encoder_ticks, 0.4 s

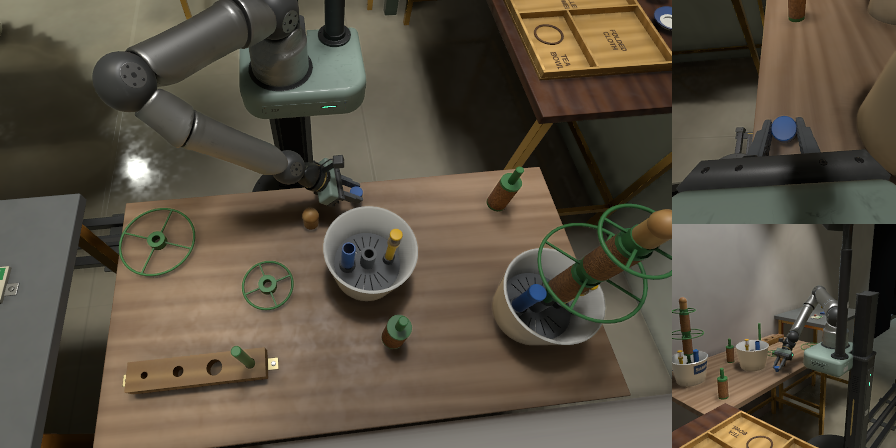R joints 47 74 45 136 13 1 52, 333 169 46, -3 75 -67, 100 4 0, 33. Torso joints 593. Camera 891 48 980, -45 6 -89, 10 99 1
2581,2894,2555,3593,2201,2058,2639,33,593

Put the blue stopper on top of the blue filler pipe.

2655,2773,2681,3655,2296,2049,2722,23,593
